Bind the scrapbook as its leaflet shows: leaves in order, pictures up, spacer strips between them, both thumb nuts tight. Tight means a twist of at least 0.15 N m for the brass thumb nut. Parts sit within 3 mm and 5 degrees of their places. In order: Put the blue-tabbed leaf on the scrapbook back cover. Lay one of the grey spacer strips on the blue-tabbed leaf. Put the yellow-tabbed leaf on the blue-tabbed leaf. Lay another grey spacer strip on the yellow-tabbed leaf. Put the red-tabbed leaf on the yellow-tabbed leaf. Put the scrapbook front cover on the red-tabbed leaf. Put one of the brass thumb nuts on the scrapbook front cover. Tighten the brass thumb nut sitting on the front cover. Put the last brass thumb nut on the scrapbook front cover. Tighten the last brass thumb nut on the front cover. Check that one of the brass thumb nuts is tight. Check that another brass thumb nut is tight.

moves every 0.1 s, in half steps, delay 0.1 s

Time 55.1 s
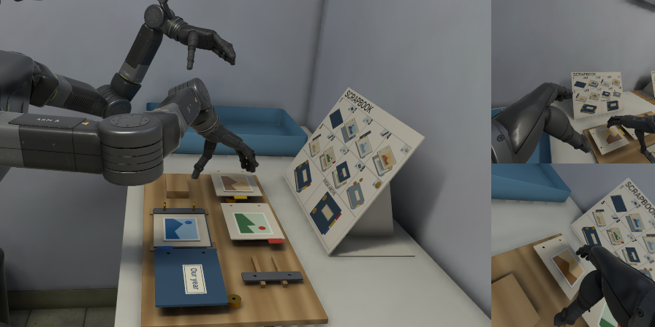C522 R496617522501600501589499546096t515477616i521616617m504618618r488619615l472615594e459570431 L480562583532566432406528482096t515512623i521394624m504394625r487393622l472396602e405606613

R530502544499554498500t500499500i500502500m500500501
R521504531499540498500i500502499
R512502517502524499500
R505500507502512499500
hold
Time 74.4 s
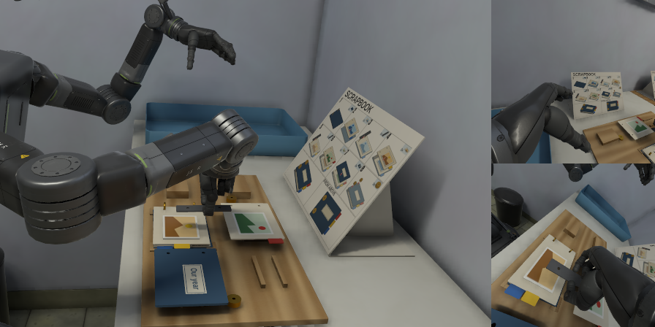C522 R484617472497600499484500599010t518529607i518563608m506545564r490542557l478542552e444577391 L480562583532566432406528482096t515512623i521394624m504394625r487393622l472396602e404606613

R436510565503500501500e508500512
R454520546
R476526523
R491520505
hold
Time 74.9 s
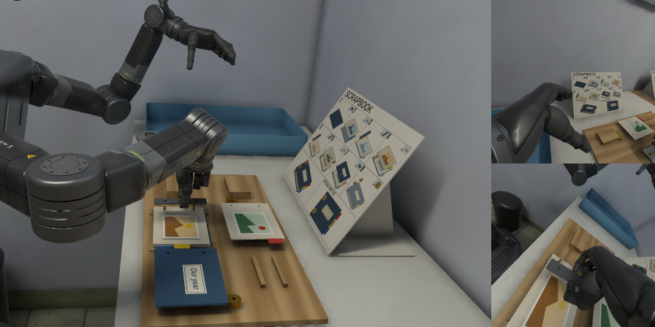C522 R475622483496600500484499599010t518529607i518563608m506545564r490542557l478542552e445578392 L480562583532566432406528482096t515512623i521394624m504394625r487393622l472396602e404606613

hold
hold
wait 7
R498498501
R498498505
R497500510
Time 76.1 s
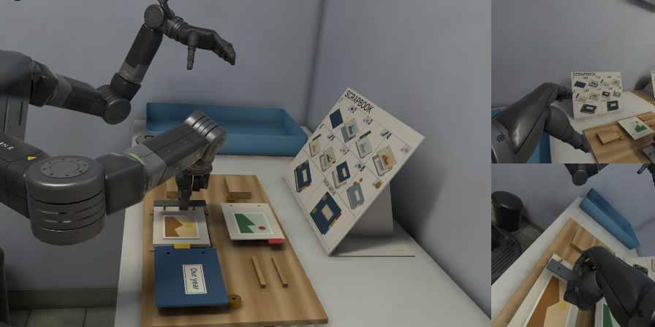C522 R475622483496600500484499599010t518529607i518563608m506545564r490542557l478542552e445578393 L480562583532566432406528482096t515512623i521394624m504394625r487393622l472396602e404606613

R497500510
R495500510
R495500510
R496500512
R498500511
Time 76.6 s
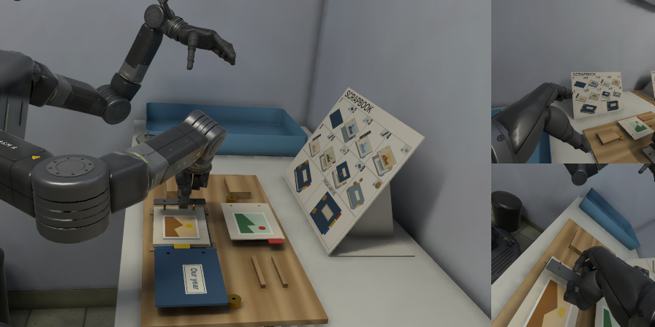C522 R474623486496600500484499599010t518529607i518563608m506545564r490542557l478542552e447579395 L480562583532566432406528482096t515512623i521394624m504394625r487393622l472396602e404606613

R497500510
R497502510
R497502510
R497502510
R497502510
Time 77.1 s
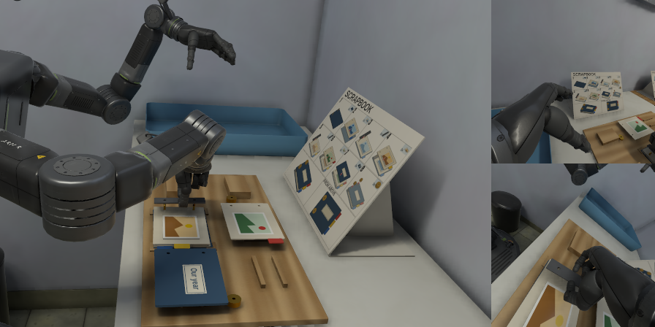C522 R474624489496600500484499599010t518529607i518563608m506545564r490542557l478542552e448579397 L480562583532566432406528482096t515512623i521394624m504394625r487393622l472396602e404606613

R496504508
R498504505
hold
R497504499
R497508499
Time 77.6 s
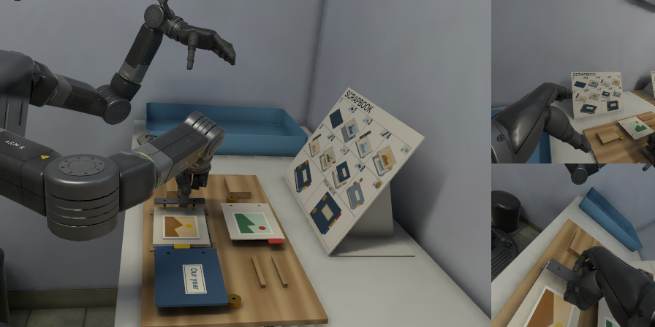C522 R474625490496600500484499599010t518529607i518563608m506545564r490542557l478542552e448580398 L480562583532566432406528482096t515512623i521394624m504394625r487393622l472396602e404606613

R497510499
R499508498
R499510498
R499510498
R499496498
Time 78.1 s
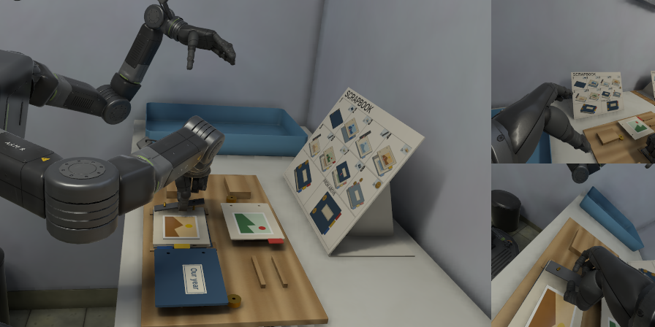C522 R474628490496600500484499599010t517529607i518563608m506545564r490542557l478542552e448581398 L480562583532565432406528482096t515512623i521394624m504394625r487393622l472396602e404606613

hold
R497490499
hold
hold
hold
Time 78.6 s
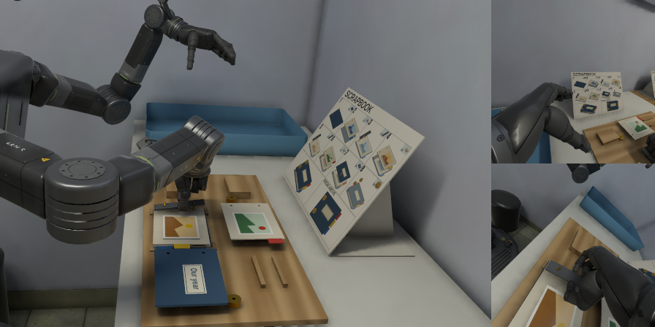C522 R474627490496600500484499599010t517529607i518563608m506545564r490542557l478542552e448581397 L480562583532565432406528482096t515512623i521394624m504394625r487393622l472396602e404606613

R499498498
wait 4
R499486498
R499474496
R500470494
R500474487
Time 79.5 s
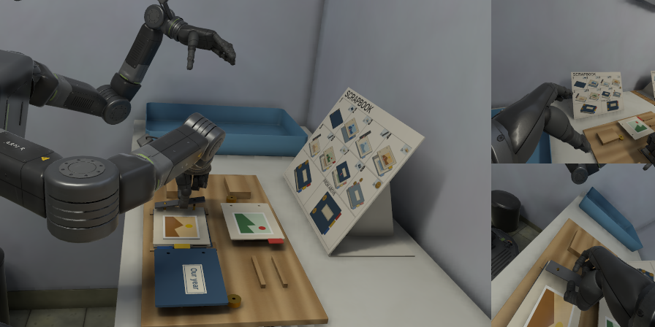C522 R474624490496600500484499599010t518529607i518563608m506545564r490542557l478542552e448579397 L480562583532565432406528482096t515512623i521394624m504394625r487393622l472396602e404606613

R503482478
R503492467
R505498465
R502498470
R502498482
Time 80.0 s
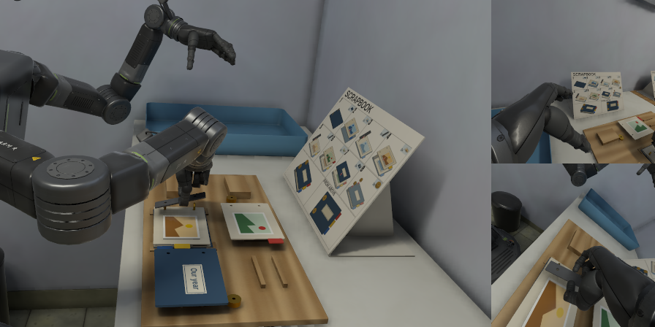C522 R475621484496600500485499599010t518529607i518563608m506545564r490542557l478542552e445579393 L480562583532566432406528482096t515512623i521394624m504394625r487393622l472396602e404606613

hold
hold
R497498499
hold
hold
hold
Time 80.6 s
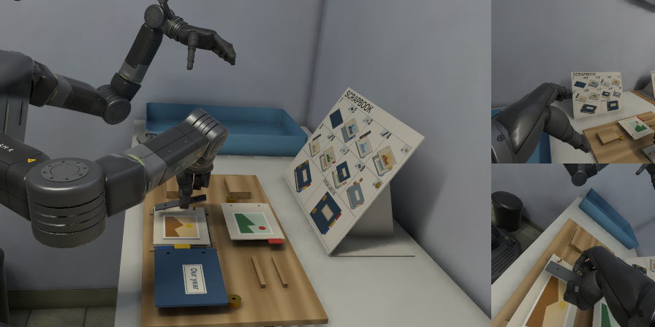C522 R475621482496600500484499599010t518529607i518563608m506545564r490542557l478542552e445579392 L480562583532566432406528482096t515512623i521394624m504394625r487393622l472396602e404606613

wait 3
R498500501501500502500
R498500505499500504500
R497502510499500509500
R498502511499500509500
R498502511499498509500
R497500510501498508500
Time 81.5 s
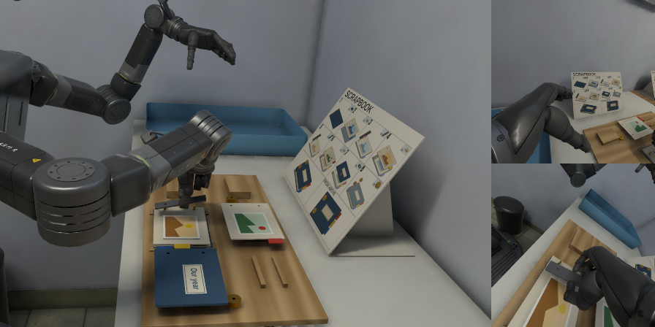C522 R475622484490600500484499599010t518529607i518563608m506545564r490542557l478542552e447580396 L480562583532566432406528482096t515512623i521394624m504394625r487393622l472396602e404606613

R497500510501500508500
R497502510499500509500e510498516
R497502510500500511500e510498518
R498502511501498508500
R497502510501498508500
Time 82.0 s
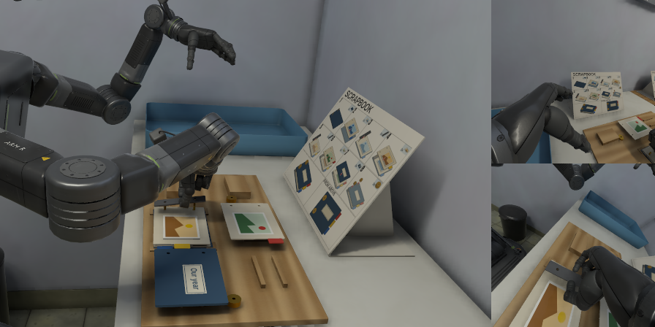C522 R474623487482598500484497599010t518529607i518563608m506545564r490542557l478542552e449581399 L480562583532566432406528482096t515512623i521394624m504394625r487393622l472396602e404606613

R497502510499500509500
R499504509499500509500
R499504509501500508500
R498504507500500506500
R497504503
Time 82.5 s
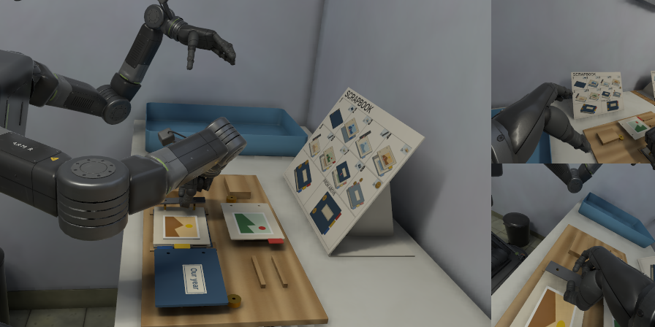C522 R474624490474597499484496599010t518529607i518563608m506545564r490542557l478542552e451582403 L480562583532566432406528482096t515512623i521394624m504394625r487393622l472396602e404606613

R497504499
R499506498
R499508498t498504498
R497510499
R497508499
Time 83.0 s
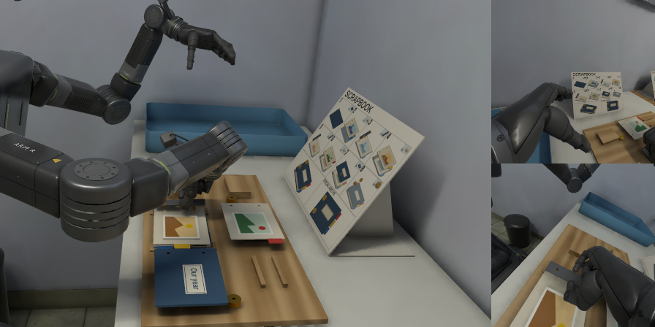C522 R474626490474596499483496599010t517529607i518563608m506545564r490542557l478542552e451583403 L480562583532566432406528482096t515512623i521394624m504394625r487393622l472396602e404606613

R499508498
R499510498
R499510498
R499508498
hold
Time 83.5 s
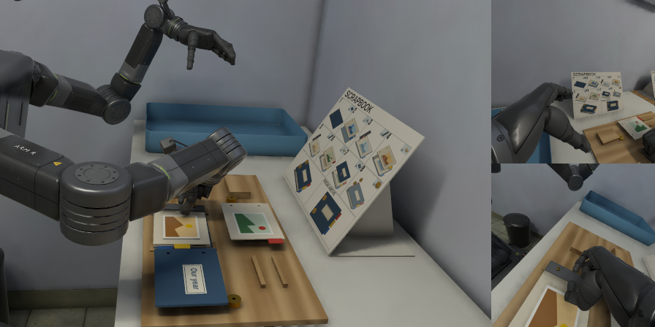C522 R474629490474596499483496599010t516529607i518563608m506545564r490542557l478542552e451585403 L480562583532566432406528482096t515512623i521394624m504394625r487393622l472396602e404606613

hold
hold
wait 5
Rt500502499i500496499
Rt500501500i500499500
Rt500499500i500501500
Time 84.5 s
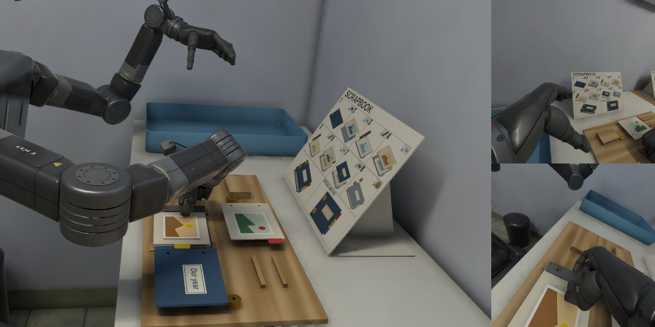C522 R474629490474596499483497599010t516529607i518563609m506545564r490542557l478542552e451585403 L480562583532565432406528482096t515512623i521394624m504394625r487393622l472396602e404606613

Rt500498500i500502500
Rt500497500i500503500
Rt500493501i499507499m500499504r500500502l501498502
Rt500493500i499507499m500500506l500499503
Rt500493499m500500506r500498506l500500504
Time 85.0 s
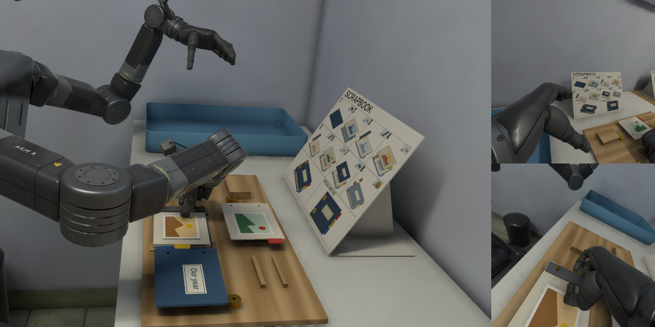C522 R474629490474596499484496599019t517523607i517570608m506544568r490542559l479540554e451585403 L480562583532565432406528482096t515512623i521394624m504394625r487393622l472396602e404606613

Rm500500505r500499504l500500503
Rm500499504r499500504l500500503
R497496499501500497500t500498500r500500502
R497486499501500491500t500499500r500500502
R495476498500502483500r500500502
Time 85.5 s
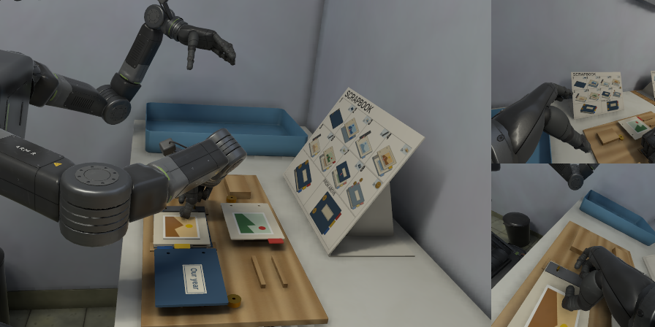C522 R474629490476597499483497599024t517519606i517572608m506543574r490541564l478540558e451584403 L480562583532566432406528482096t515512623i521394624m504394625r487393622l472396602e404606613

R493464498501502472500t500503500r500500502l501499501
R491460499501502468500
R493464498503500471500
R495476498502500480500l500499501
R497486499
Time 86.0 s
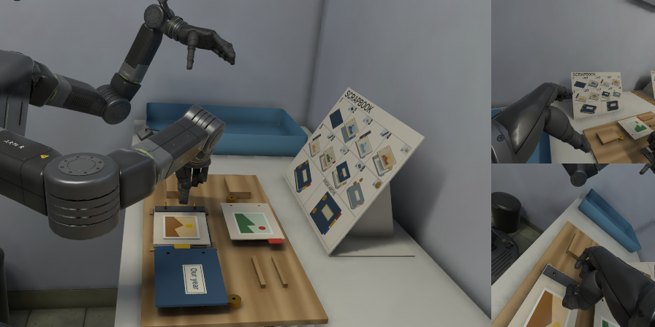C522 R473621490499600500484500599021t517521606i517572608m506543574r490541566l479539559e448579397 L480561583532565432406528482096t515512623i521394624m504394625r487393622l472396602e404606613

hold
hold
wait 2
Rt500498503i500504502m500501502
Rt501486512i499519507m499505515r500499506l501500502
Rt501469514i501535506m498534538r497514534l500502521
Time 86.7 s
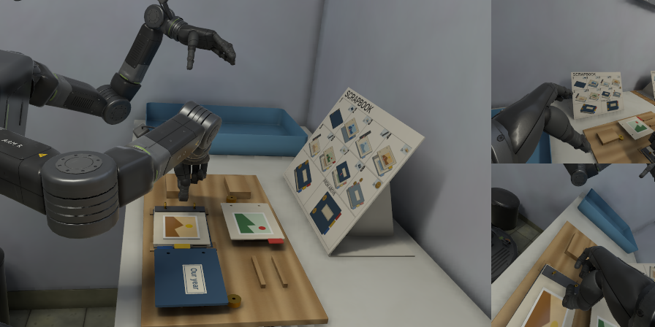C522 R474620490500600500484500599029t517518611i516578611m506544578r490540568l479539560e448578397 L480562583532565432406528482096t515512623i521394624m504394625r487393622l472396602e404606613

Rt499454503i503545500m498564537r496552548l496529543
Rt496458491i505535493m499577517r496585530l491570533
Rt495473487i504520493m500552498r498569507l489580503
R499498498t499488490i502510495m500523494r502541489l495554484
Rm500510495r502515492l500521485
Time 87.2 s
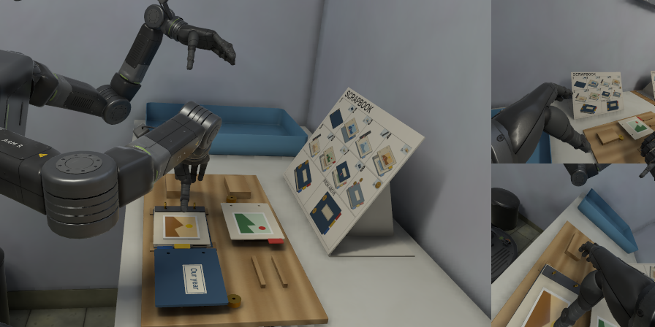C522 R474620490500600500484500599096t513465608i521628608m504625611r486623609l469617592e448578397 L480562583532566432406528482096t515512623i521394624m504394625r487393622l472396602e404606613

Rt502500500i500501500m500503500r501504499l502503497
R503496497500508500500t501509508i500494506m500495506r500493506l502497503
R513494493500516500500t500512509i500488510m500489509r500490509l501497503
R526490491502532499500t500505504i500497502m500499500r500495504l501498503e494484489
R538486487501548497500t500497498i500498501m500499500
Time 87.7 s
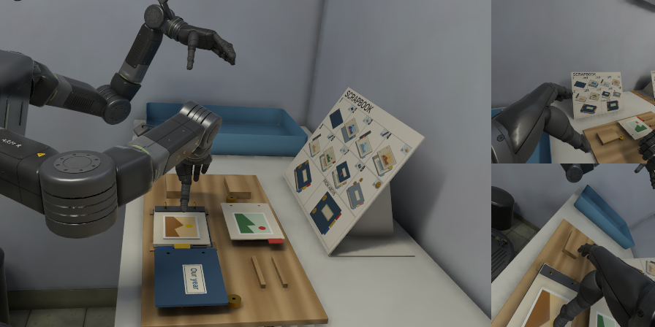C522 R477620490500600500496500600096t515473615i521621615m504621616r487621613l471619591e447577396 L480562583532565432406528482096t515512623i521394624m504394625r487393622l472396602e405607613

R546482486501560497500t500499499i500496502m500497502r500498501l501497503
R552482484502566499500m500496504
R552488484500566500500t500503502m500497503
R554490483500566500500
R554492485502568499500t500502501
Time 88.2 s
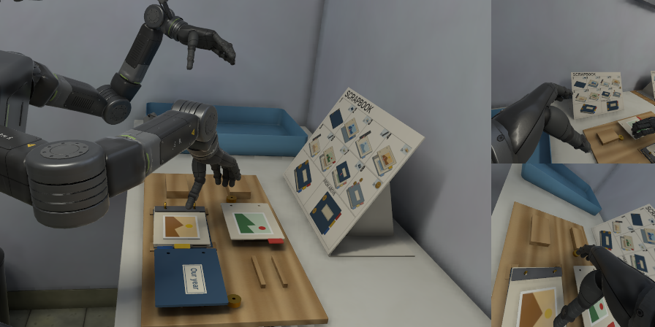C522 R490617486500600500550500586096t515473615i521617617m504619618r487619614l472616594e446572393 L480561583532566432406528482096t515512623i521394624m504394625r487393622l472396602e405607613

R554492485501568497500t500503501m500499500e507480513
R552496486501568497500t500502501i500499501m500498500e512482521
R552500484500568500500t500498499i500501500m500499500e513484525
R552504484500566500500t500500501
R550502485501562497500m500501500
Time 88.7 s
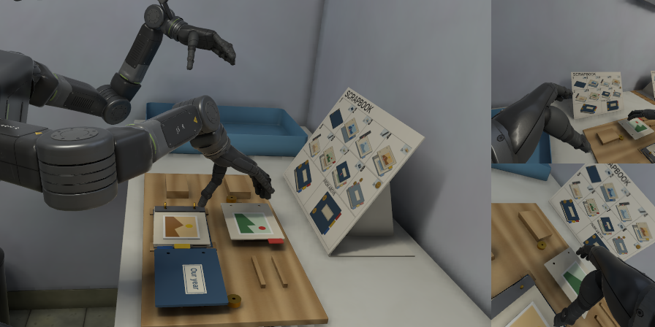C522 R504616481502600500591498542096t515474615i521618617m504618618r487619614l472616594e448568398 L480561583532565432406528482096t515512623i521394624m504394625r487393622l472396602e404606613

R538506489502550499500
R526504491500536500500
R513500493500520500500
R503498497
R499498498
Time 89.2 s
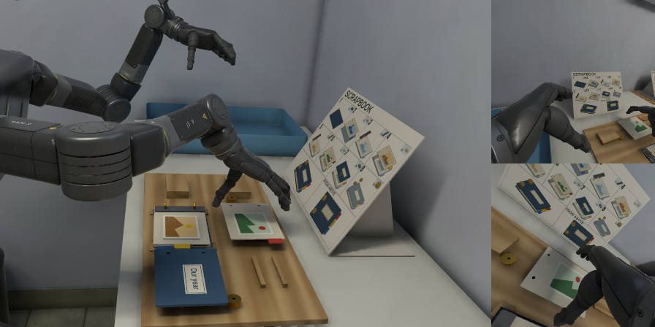C522 R511617480502600501599498515096t515476617i521618617m504618618r487619614l472616594e451568403 L480562583532565432406528482096t515512623i521394624m504394625r487393622l472396602e404606613

hold
hold
R498510501
R498524501
R498538501i500499500
R500542500
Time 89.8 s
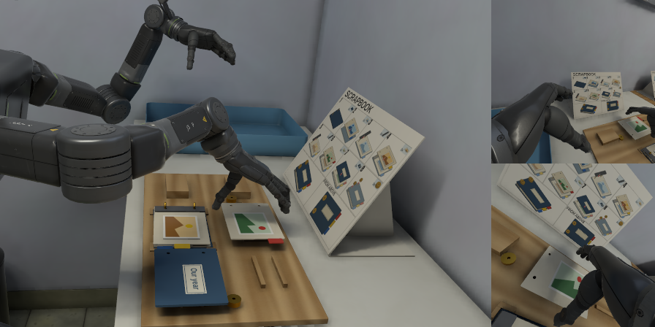C522 R511621480502600500599498516096t515476617i521618617m504618618r487619614l472616594e451571404 L480562583532566432406528482096t515512623i521394624m504394625r487393622l472396602e404606613

R500538500e504514505
R500526500
R497512499
hold
hold
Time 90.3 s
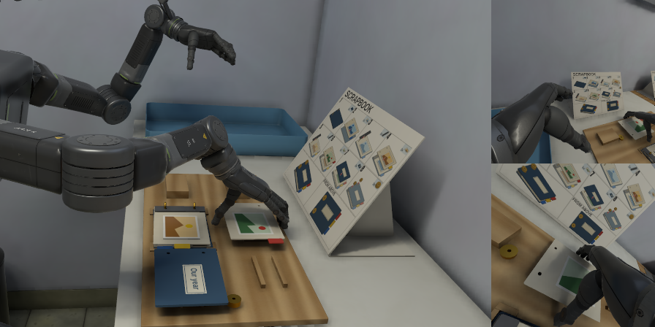C522 R511628480502600500599498516096t515476617i521617617m504618618r487619614l472616594e452573404 L480562583532566432406528482096t515512623i521394624m504394625r487393622l472396602e404606613

Rt500501501i500499501m500497502r500498502l500497502
Rt500505503i500497503m500495504r500496503l500495504
Ri500496503r500495503
Rt500504502i500495503m500494503r500494503l500495504
Rt500502501i500493504m500494503r500495503l500495504
